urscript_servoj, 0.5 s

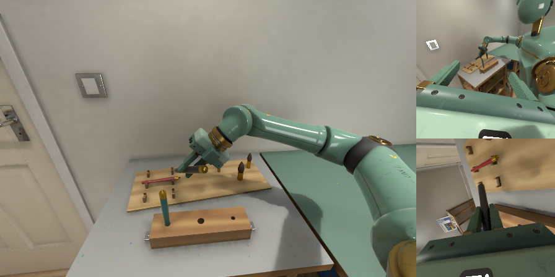R joints 89 71 -66 111 -93 68 47, 554 -246 951, 36 62 -70, -36 -60 -71, 18. L joints 29 54 53 120 -71 111 -74, 320 336 1165, 24 -97 -9, -92 -19 -35, 110. Torso joints 193. Base. Head -38 27. Camera 206 -56 1254, 70 -55 -46, -61 -79 0
servoj([1.5595, 1.2429, -1.1461, 1.9384, -1.6180, 1.1875, 0.8202]) # right
rq_move(212) # right
servoj([0.5046, 0.9429, 0.9218, 2.0866, -1.2463, 1.9326, -1.2977]) # left
rq_move(0) # left
set_torso([0.193])
set_base([0.000, 0.000, 0.0000])
set_head([-0.6617, 0.4724])

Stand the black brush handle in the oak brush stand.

servoj([1.5242, 1.3850, -1.0972, 2.1462, -1.6127, 1.1492, 1.7867]) # right
rq_move(255) # right
set_base([0.000, 0.000, 0.0005])
set_head([-0.6602, 0.4725])
